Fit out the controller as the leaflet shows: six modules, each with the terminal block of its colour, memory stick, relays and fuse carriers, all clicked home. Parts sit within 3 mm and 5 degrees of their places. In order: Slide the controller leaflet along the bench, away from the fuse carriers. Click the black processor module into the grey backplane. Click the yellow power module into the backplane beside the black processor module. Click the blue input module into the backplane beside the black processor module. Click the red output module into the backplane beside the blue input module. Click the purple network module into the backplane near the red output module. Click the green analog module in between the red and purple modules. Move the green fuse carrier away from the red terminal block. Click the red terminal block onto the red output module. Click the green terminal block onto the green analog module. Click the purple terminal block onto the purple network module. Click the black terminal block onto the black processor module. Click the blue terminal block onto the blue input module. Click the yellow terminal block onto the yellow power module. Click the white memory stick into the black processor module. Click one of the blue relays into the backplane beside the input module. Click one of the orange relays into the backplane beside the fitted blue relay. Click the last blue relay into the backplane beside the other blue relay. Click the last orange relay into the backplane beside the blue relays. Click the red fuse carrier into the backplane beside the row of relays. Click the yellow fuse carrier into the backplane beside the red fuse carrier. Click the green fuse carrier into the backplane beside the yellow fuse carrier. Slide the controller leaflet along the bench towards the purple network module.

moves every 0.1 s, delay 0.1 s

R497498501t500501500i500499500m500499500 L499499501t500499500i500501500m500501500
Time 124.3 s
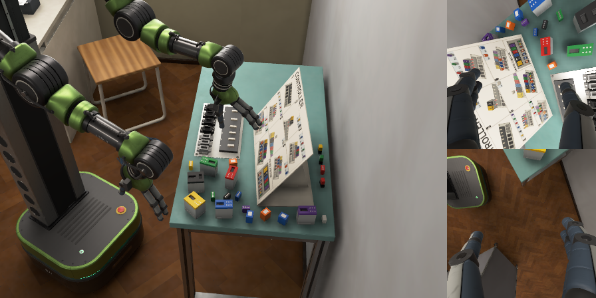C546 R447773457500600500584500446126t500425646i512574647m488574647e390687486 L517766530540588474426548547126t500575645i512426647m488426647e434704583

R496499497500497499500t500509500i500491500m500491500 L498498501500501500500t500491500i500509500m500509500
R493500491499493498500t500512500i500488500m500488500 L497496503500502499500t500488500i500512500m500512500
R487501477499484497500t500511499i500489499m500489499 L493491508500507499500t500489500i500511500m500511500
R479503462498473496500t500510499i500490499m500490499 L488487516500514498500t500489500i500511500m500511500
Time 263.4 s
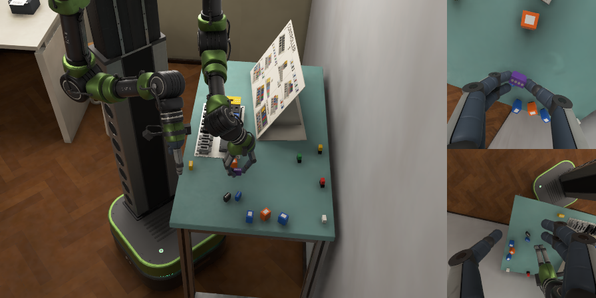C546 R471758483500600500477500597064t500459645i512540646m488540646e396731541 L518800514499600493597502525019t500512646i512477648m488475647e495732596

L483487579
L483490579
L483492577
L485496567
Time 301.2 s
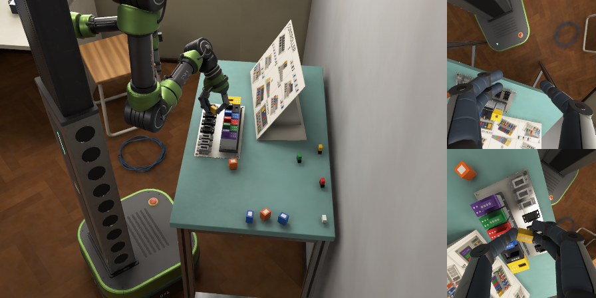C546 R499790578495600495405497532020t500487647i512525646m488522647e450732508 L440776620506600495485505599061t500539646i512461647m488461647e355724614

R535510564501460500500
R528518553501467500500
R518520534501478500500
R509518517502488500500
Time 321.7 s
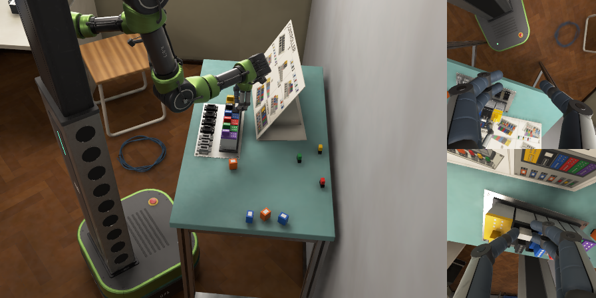C546 R519802595483598495530501405016t500489646i512523647m488520647e468731528 L441776620505600495485505599061t500539646i512461647m488461647e355724614

Rt500499500i500502500m500501500
R499498499t500497499i500503500m500502499
R499492499t500496499i500505500m500503499
R499482499t500488499i500508500m500507499
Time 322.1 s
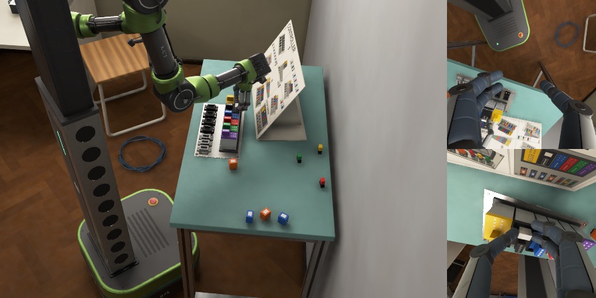C546 R519802595483598495530501405021t500486646i512525647m488523647e468731528 L441776620505600495485505599061t500539646i512461647m488461647e355724614

R500463498501501500500t500479500i500515500m500515500
R500445497t500483500i500511500m500510500
R500428494501502499500i500504500m500504500
R500420490501502499500i500498500
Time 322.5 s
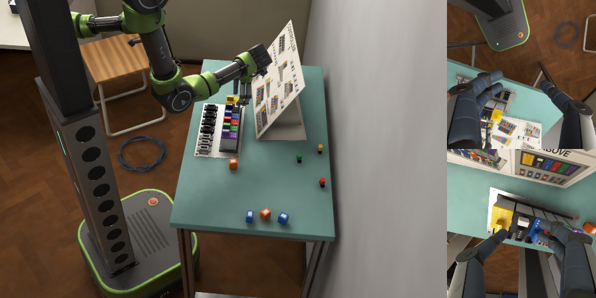C546 R520789595483598496529502404052t500467646i512537647m488534647e466731527 L441776620505600495485505599061t500539646i512461647m488461647e355724614

R500416484501503498500i500496500
R500416478502504498500
R501418472504506498500
R501421467505507497500
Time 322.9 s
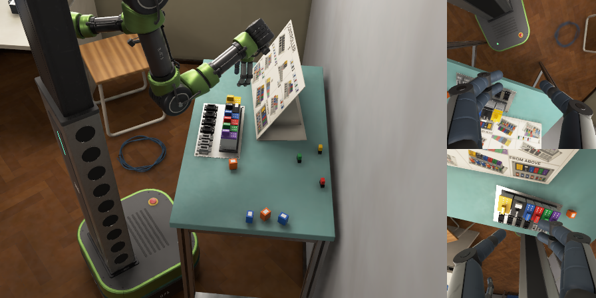C546 R520762590486599499526503403051t500466646i512534647m488534647e465731525 L441776620505600495485505599061t500539646i512461647m488461647e355724614

R501427461506509497500
R501433457507510496500
R501441452509511496500
R502447448511512495500
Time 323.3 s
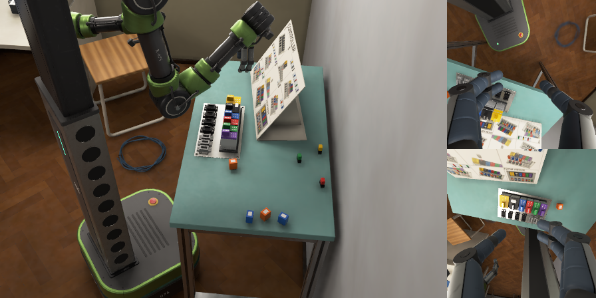C546 R520739578490599508516510402051t500466646i512534647m488534647e464732523 L441776620505600495485505599061t500539646i512461647m488461647e355724614

R502455445512513495500
R502461442513513494500
R502469439513514493500
R502475438512514492500
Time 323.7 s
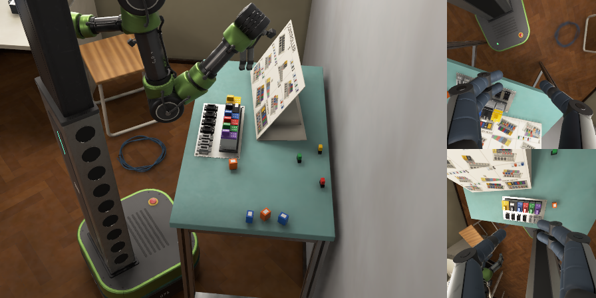C546 R521724560499597523503523403051t500466646i512534647m488534647e461732519 L441776620505600495485505599061t500539646i512461647m488461647e355724614

R503484436511515492500
R504491435510516491500
R504499434508516490500
R503505435505517490500
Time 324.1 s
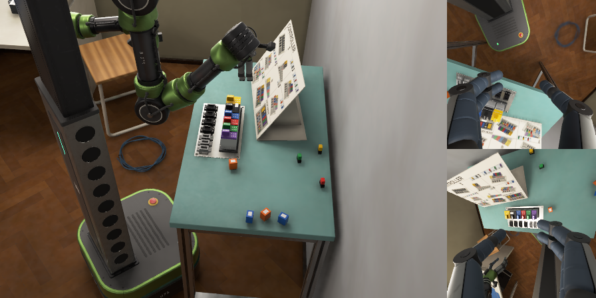C546 R523718540513593535490536407051t500466646i512534647m488534647e454732517 L441776620505600495485505599061t500539646i512461647m488461647e355724614

R503512436500517490500
R502519438496517490500
R502527440491516492500
R502534441486515495500
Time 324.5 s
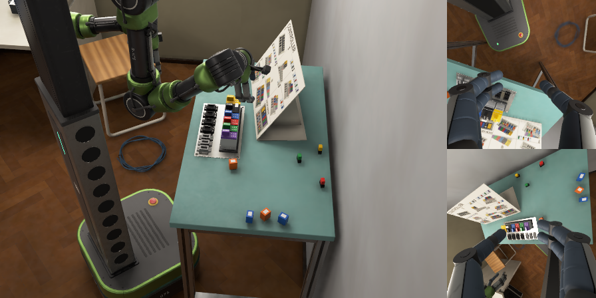C546 R524722519530590532477539411051t500466646i512534647m488534647e447732521 L440776620506600495485505599061t500539646i512461647m488461647e355724614

R503542443482512499500
R503550445480508503500
R503558448480504506500
R503564451481501510500
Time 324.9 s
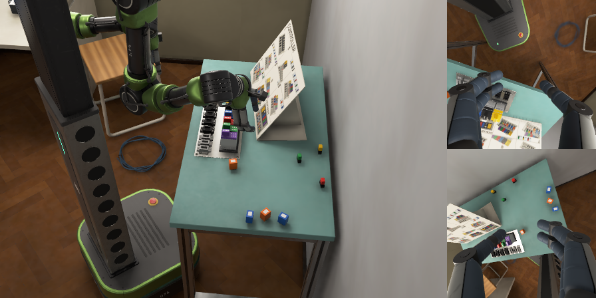C546 R525736501534593511467523409051t500465646i512534647m488533647e444731526 L440776620506600495485505599061t500539646i512461647m488461647e355724614

R503571455484498512500
R504575459487495514500
R503580465492493514500
R503582470495492514500
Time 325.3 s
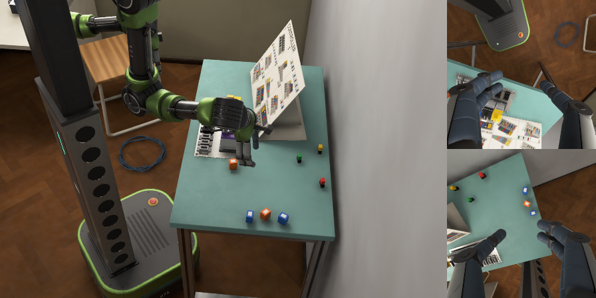C546 R526759486521598496467503406051t500465646i512534647m488533647e445732524 L440776620506600495485505599061t500539646i512461647m488461647e355724614

R502584477498492513500
R502584482500492511500
R501581488502493510500
R500574492503494508500
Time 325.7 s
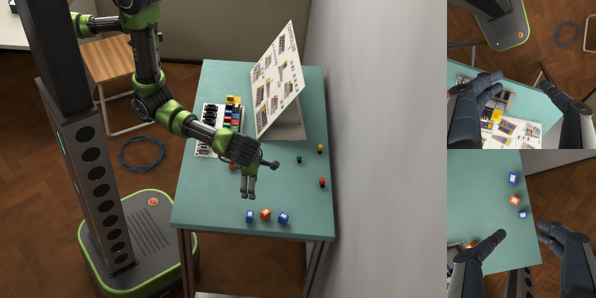C546 R527786478507600496476498403051t500465646i512534647m488533647e451732519 L441776620506600495485505599061t500539646i512461647m488461647e355724614

R499557496503495506500
R499538498
R499521499501498501500
R499510500
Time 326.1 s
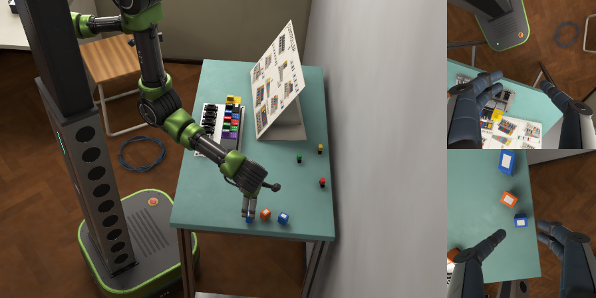C546 R526805477500600500481500402051t500465646i512534647m488533647e458732514 L441776620505600495485505599061t500539646i512461647m488461647e355724614

R499504500
R499501500500500500500
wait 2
R500499500
hold
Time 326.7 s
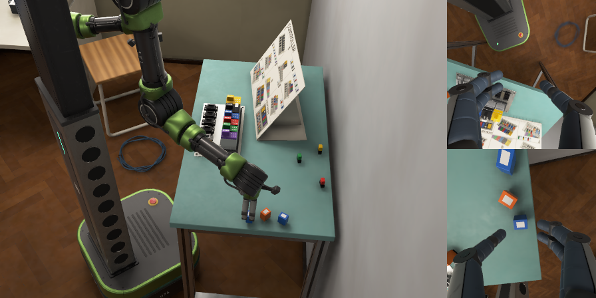C546 R526807477500600500482500402051t500465646i512534647m488533647e458732513 L441776620505600496485505599061t500539646i512461647m488461647e355724614

R500503500t500505500i500494500m500494500
R499509500
R498517500t500505500i500494500m500494500
R498522500t500505500i500494500m500494500
R499523500t500505500i500494500m500494500
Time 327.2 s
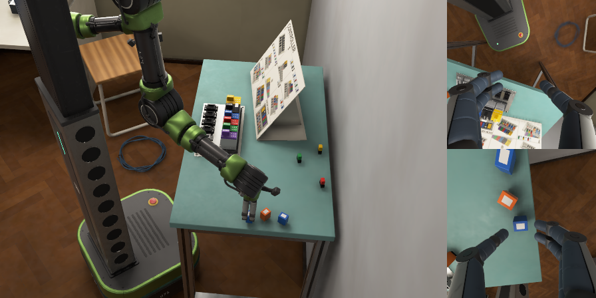C546 R526809477500600500482500402042t500470646i512529647m488528647e459732513 L441776620505600495485505599061t500539646i512461647m488461647e355724614

R500519500t500505500i500494500m500494500
R500512500t500505500i500494500m500494500
Rt500505500i500494500m500494500
Rt500505500i500494500m500494500
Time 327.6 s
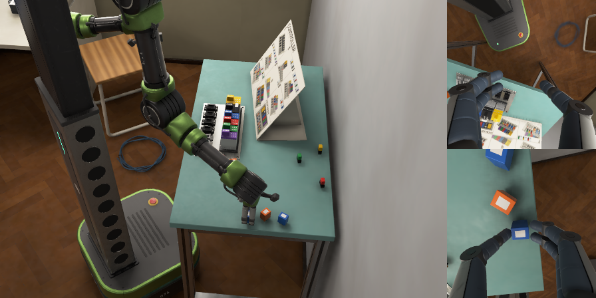C546 R526816477500600500482500402029t500476646i512522647m488521647e461732512 L441776620505600495485505599061t500539646i512461647m488461647e355724614

Rt500501499i500498499m500498499
Rt500512495i500491496m500491496
Rt500523490i500483493m500483493
Rt500529485i500477490m500477490
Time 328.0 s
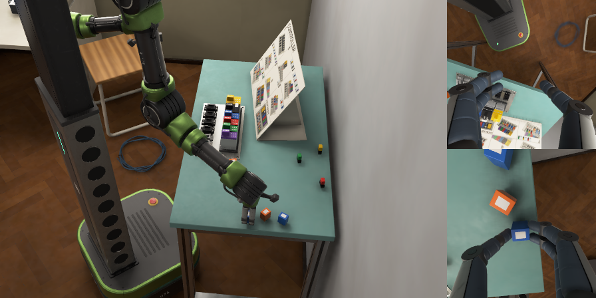C546 R526816477500600500482500402023t500478645i512519646m488519646e461732512 L441776620505600495485505599061t500539646i512461647m488461647e355724614

Rt500528487
hold
Rt500526488
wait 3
R500500501
hold
hold
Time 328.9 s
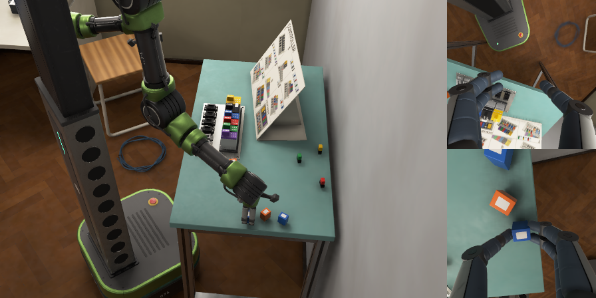C546 R526816477500600500482500402022t500480644i512519646m488519646e461732512 L441776620505600495485505599061t500539646i512461647m488461647e355724614

hold
R499493501
R500486503500499500500
R503472513500495500500
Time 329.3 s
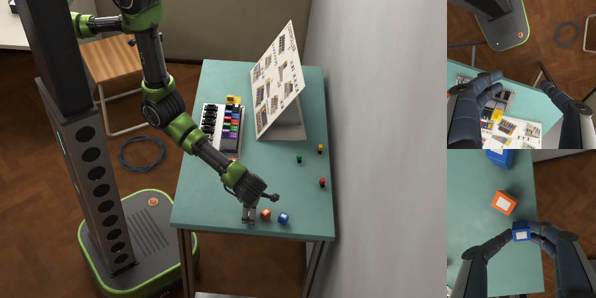C546 R526816477500600500482500402022t500480644i512519646m488519646e461732512 L441776620505600496485505599061t500539646i512461647m488461647e355724614

R506461526500491500500
R509454543500485500500
R510454557500480500500
R510458567499476499500
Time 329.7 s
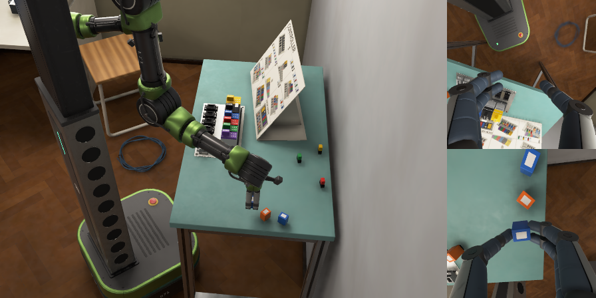C546 R529803486500600499493499400022t500480644i512519646m488519646e457732515 L441776620505600496485505599061t500539646i512461647m488461647e355724614

R508462573499475499500
R504466576499474498500
R500470578500473497500
R494474579500472496500
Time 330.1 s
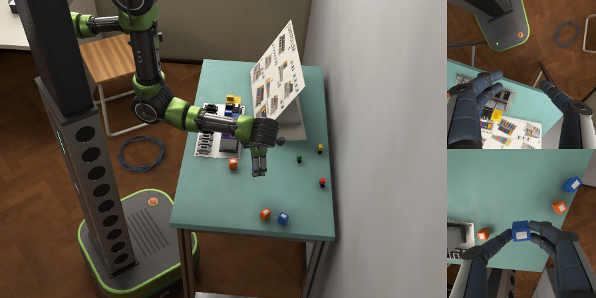C546 R532791509502600497521497402022t500480644i512519646m488519646e452732518 L441776620505600496485505599061t500539646i512461647m488461647e355724614

R489477580501471496500
R483480579501470496500
R477483579502470496500
R470488577502469497500
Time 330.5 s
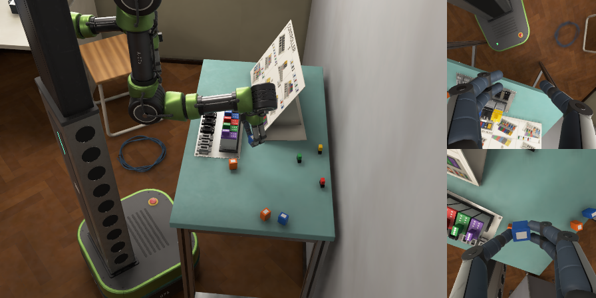C546 R529783535507600498551495414022t500480644i512519646m488519646e448732517 L441776620505600496485505599061t500539646i512461647m488461647e355724614

R465492575502469498500
R460497572501468499500
R456502570500468500500
R451510567499467501500
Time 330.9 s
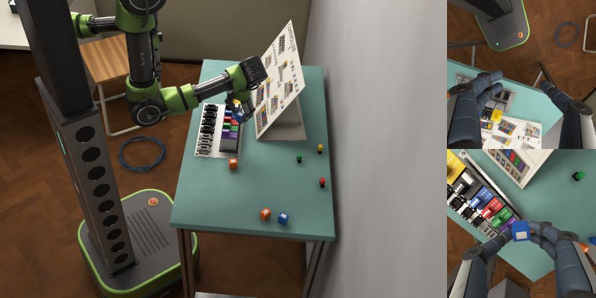C546 R520781557510599501574493433022t500480644i512519646m488519646e447732514 L441776620505600495485505599061t500539646i512461647m488461647e355724614

R448517563498467502500
R447528557498469503500t500525489i500477490m500476490
R449537550497471503500
R457548540497477503500
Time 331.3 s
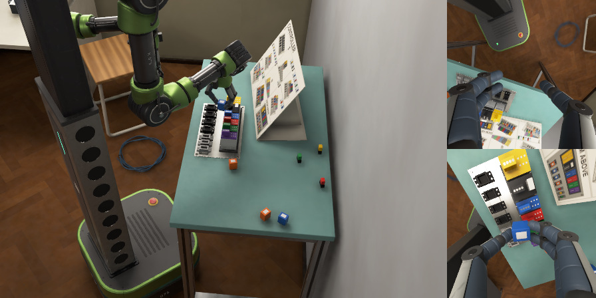C546 R502787580508600501595493468022t500480644i512519646m488519646e451732514 L441776620505600495485505599061t500539646i512461647m488461647e355724614

R467554529498482503500
R480547517499489502500
R489535508
R496520502
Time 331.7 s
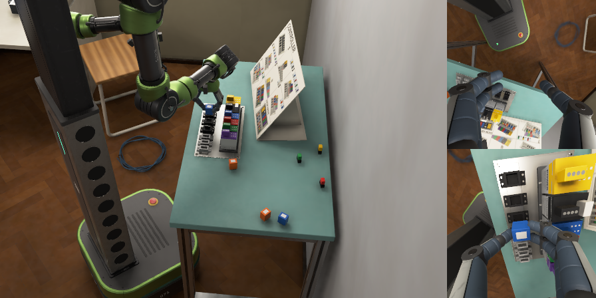C546 R492801589505600499599494487022t500480644i512519646m488519646e455732519 L440776620505600495485505599061t500539646i512461647m488461647e355724614

R498511500
R499505499
hold
hold
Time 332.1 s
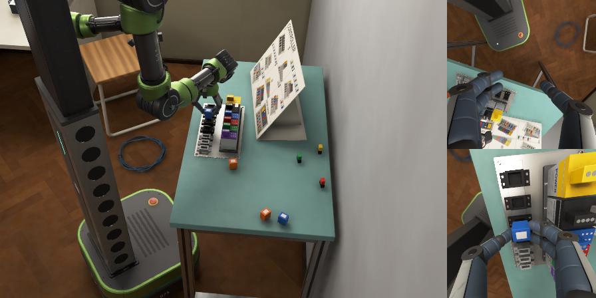C546 R491807590505600500599495489022t500480644i512519646m488519646e456732520 L441776620505600495485505599061t500539646i512461647m488461647e355724614

hold
hold
hold
R499500498
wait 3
R500502499500499500500
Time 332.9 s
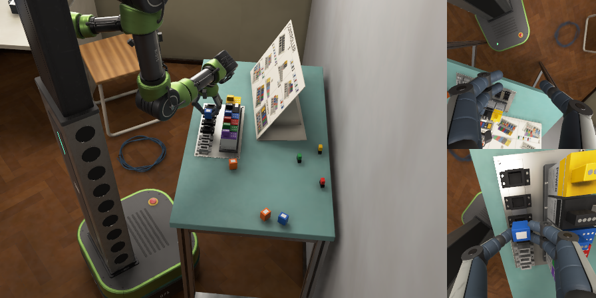C546 R491807590505600500599495488022t500480644i512519646m488519646e456732520 L441776620505600495485505599061t500539646i512461647m488461647e355724614

R500505498499499500500
R500507499
R500508499
R500508500
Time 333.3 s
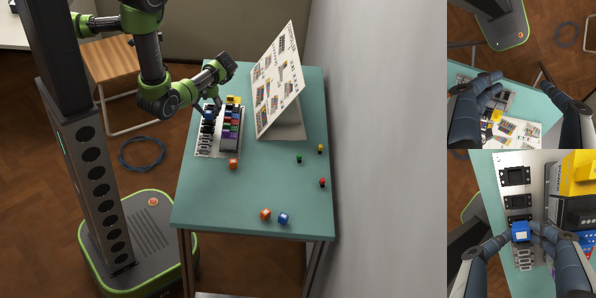C546 R491809590505600499599495489022t500480644i512519646m488519646e456732520 L441776620505600495485505599061t500539646i512461647m488461647e355724614

R500509499
R500510499
R499511499
R499512499
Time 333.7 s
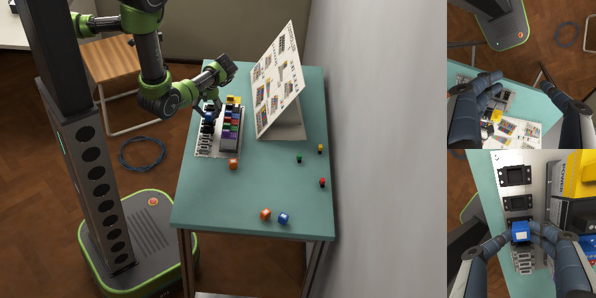C546 R491811590505600499599495489021t500480644i512518646m488519646e457732521 L440776620506600495485505599061t500539646i512461647m488461647e355724614

R499513498
R500511498
Rt500526488i500478491m500477491
R500505498
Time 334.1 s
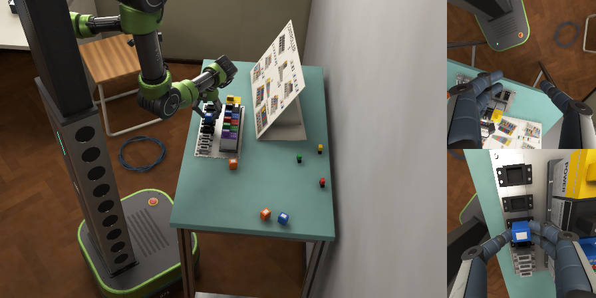C546 R491812590505600499599495489021t500480644i512519646m488519646e457732522 L440776620506600496485505599061t500539646i512461647m488461647e355723614

R500501498
R500498498
R500496499
hold
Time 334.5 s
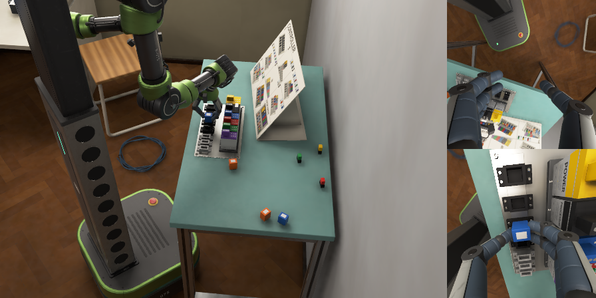C546 R491812590505600499599495489021t500480644i512519646m488519646e457732521 L440776620506600495485505599061t500539646i512461647m488461647e355724614

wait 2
R500498499t500520491i500483493m500482493
R500499499t500507498i500494498m500494498
Rt500499500i500501500m500501500
R499498499t500498500i500502500m500502500
R499491499t500498500i500503500m500503500
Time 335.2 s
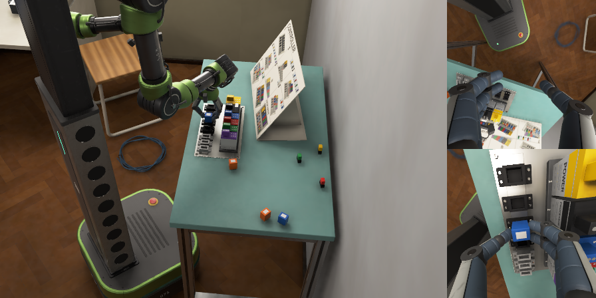C546 R491812590505600499599495489025t500478644i512520646m488520647e457732521 L441776620506600495485505599061t500539646i512461647m488461647e355724614

R500482498t500497500i500504500m500504500
R502466493500503501500t500488501i500512500m500512500
R506453486500508501500t500490501
R513450468500519501500
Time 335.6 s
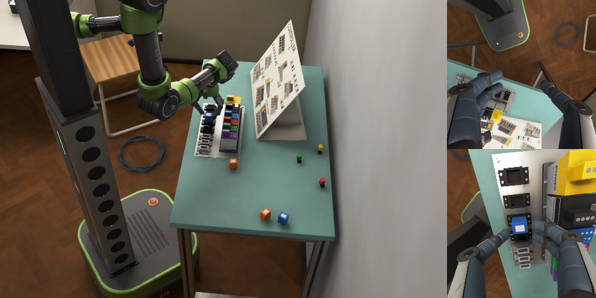C546 R492805589505600499599495488040t500470645i512528647m488528647e456732520 L441776620505600495485505599061t500539646i512461647m488461647e355724614

R522455450500530500500
R528468433500539501500
R532479426500544501500
R533490424500546501500
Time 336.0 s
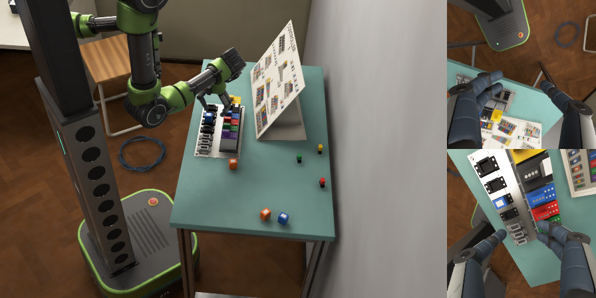C546 R499791573503600498590497457050t500466645i512533647m488533647e448732512 L441776620506600495485505599061t500539646i512461647m488461647e355724614

R533496424500546500500
R532502425499545500500
R532505425499545500500
R533509425499546500500
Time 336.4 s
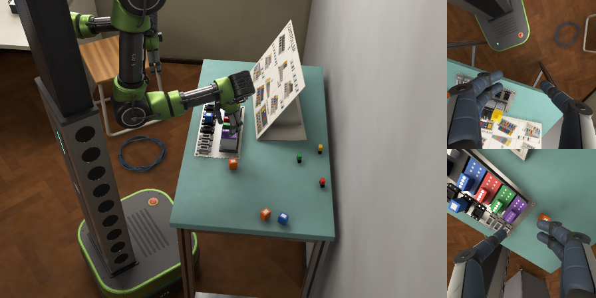C546 R509790549501600498558498418050t500466645i512533647m488533647e437731511 L440776620506600495485505599061t500539646i512461647m488461647e355724614

R534511423500546499500
R534513422500547499500
R534515421499547499500
R534517421499547500500
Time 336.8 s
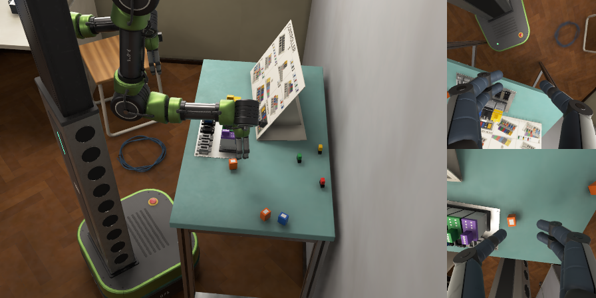C546 R520793524500600500510500400050t500466645i512533647m488533647e436731519 L440776620506600495485505599061t500539646i512461647m488461647e355724614

R534519422499547500500
R534520422500547500500
R533521424499546499500
R530521430499542499500
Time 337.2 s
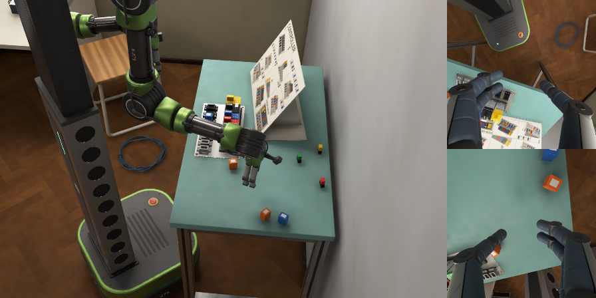C546 R531799499499600501458500409050t500466645i512533647m488533647e446732521 L441776620506600495485505599061t500539646i512461647m488461647e355724614

R525520440499536499500
R517516458499525499500
R510511475499515499500
R504506488
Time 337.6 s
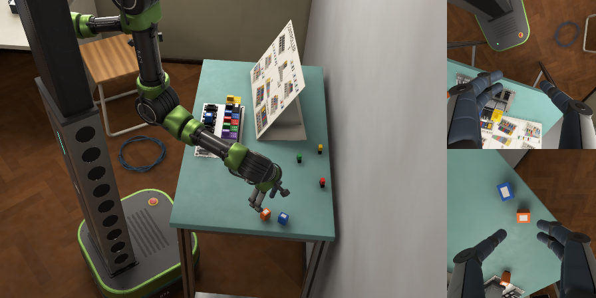C546 R539805481499600501428500431050t500466645i512533647m488533647e456732516 L441776620505600495485505599061t500539646i512461647m488461647e355724614

R502503495499503500500
hold
hold
hold
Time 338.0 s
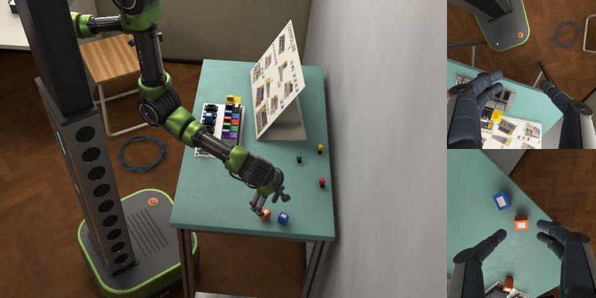C546 R540806479499600500425500434050t500466645i512533647m488533647e457732515 L441776620505600495485505599061t500539646i512461647m488461647e355724614

hold
hold
R499499501
hold
hold
R499500501
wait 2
R499506500t500505500i500495500m500495500
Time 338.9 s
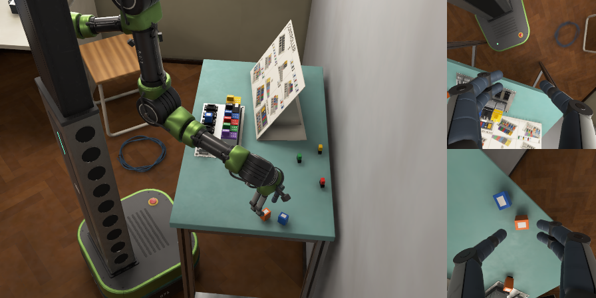C546 R540806479499600500425500434050t500466645i512533647m488533647e457732515 L441776620505600495485505599061t500539646i512461647m488461647e355724614

R498513500500500499500
R498521500t500505500i500495500m500494500
R499523500t500505500i500495500m500494500
R499521500t500505500i500495500m500494500
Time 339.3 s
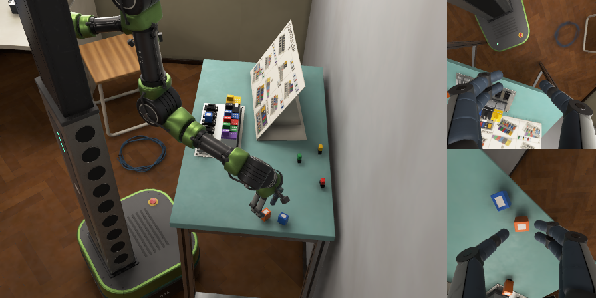C546 R540810479500600500425500434041t500471645i512529647m488529647e457732515 L441776620505600495485505599061t500539646i512461647m488461647e355724614

R500516500t500505500i500495500m500494500
Rt500505500i500495500m500494500
Rt500505500i500495500m500494500
Rt500505500i500495500m500494500
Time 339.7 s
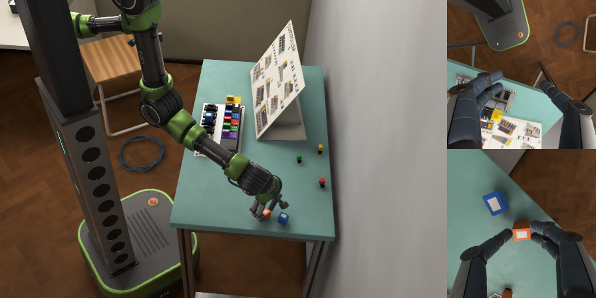C546 R540816479500600500425500434028t500477645i512523647m488522647e459732514 L441776620505600495485505599061t500539646i512461647m488461647e355724614

Rt500499500i500495500m500499499
Rt500510497i500493498m500491497
R499500500t500521491i500485494m500483493
Rt500530485i500479491m500477490
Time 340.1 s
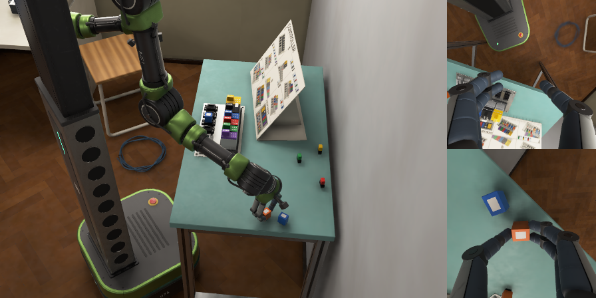C546 R540816479500600500425500434025t500478646i512520647m488519647e459732514 L441776620505600495485505599061t500539646i512461647m488461647e355724614

R499500500
Ri500478491m500476490
Rt500527487
R499495500
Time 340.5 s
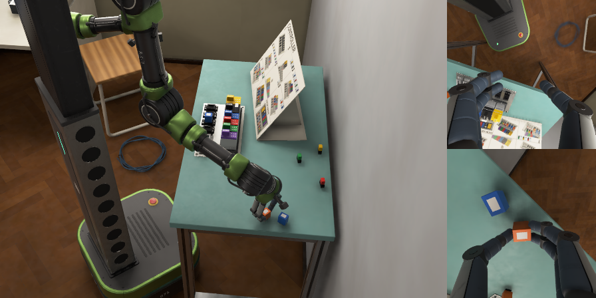C546 R540816479500600500425500434022t500481644i512520646m488519647e459732514 L441776620505600495485505599061t500539646i512461647m488461647e355724614

R499488501500499500500
R497474506500496500500
R492459515500490500500
R485449528500481500500
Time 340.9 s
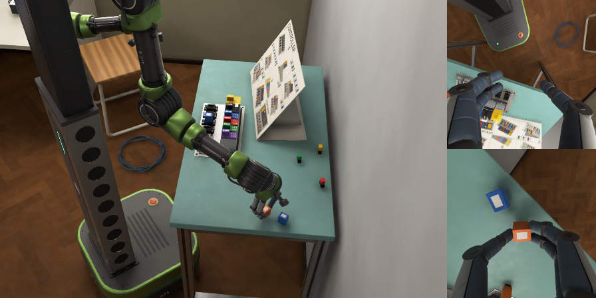C546 R539812480500600500426500432022t500481644i512520646m488519647e458732514 L441776620505600496485505599061t500539646i512461647m488461647e355724614

R477447543499471501500
R471451555499462501500
R467459563499457501500
R465467567500454501500
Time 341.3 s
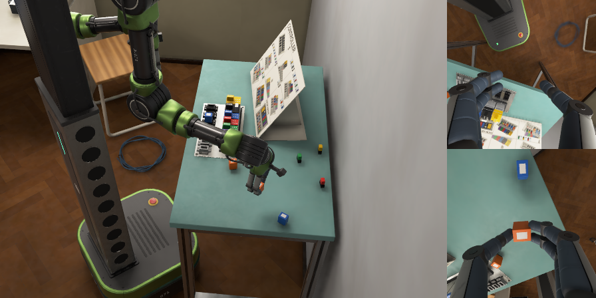C546 R534797491500600499446499416022t500481644i512520646m488519647e449732520 L441776620505600496485505599061t500539646i512461647m488461647e355724614

R464474569500453501500
R464480570500452501500
R463485570500452501500
R463490570500452501500
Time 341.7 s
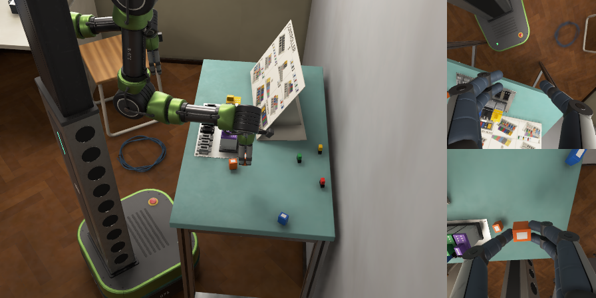C546 R521787517501600497502497400022t500481644i512520646m488519647e439731521 L441776620505600496485505599061t500539646i512461647m488461647e355724614

R463494570500452500500
R464498569501452500500
R464502568501453500500
R465506567501454500500
